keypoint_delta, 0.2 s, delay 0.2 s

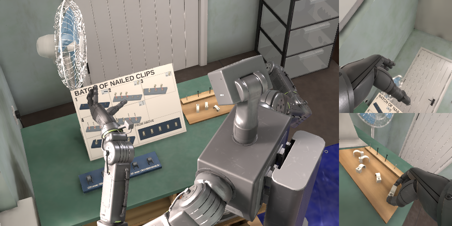R 251 1514 1549, -27 93 -23, -64 0 77, 18, tips 13 18 105, 12 60 106, 5 38 53, -8 34 48, -18 34 44. L -228 1024 1065, 25 5 97, 89 38 -25, 81, tips 13 10 103, 18 -89 104, 3 -89 105, -11 -90 102, -24 -88 86. Base. Camera 1550, -3 72 69, 100 4 0

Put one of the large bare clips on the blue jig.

R473440473487501513507500491t501511497i502488497m500500500r500501499l500501499 L500500500500500500500500500 B500500500
